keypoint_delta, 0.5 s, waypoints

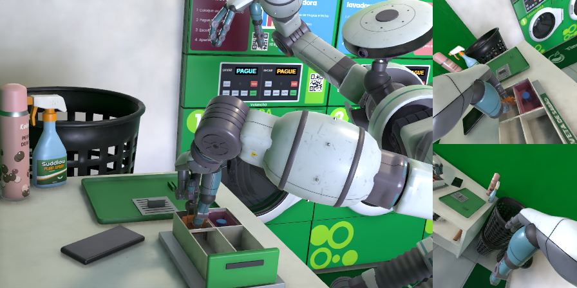R 83 217 1806, 1 100 0, -92 1 -40, 119, tips 21 -14 152, 30 130 154, 6 130 155. L -8 476 1106, -2 100 6, 46 6 -89, 0, tips 22 -44 153, 24 -71 155, 9 -56 78. Camera 550, 2 28 96, 100 -7 0

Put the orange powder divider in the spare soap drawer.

R500500500t500500500i500500500 L500514500t502487496i502514495m500500500
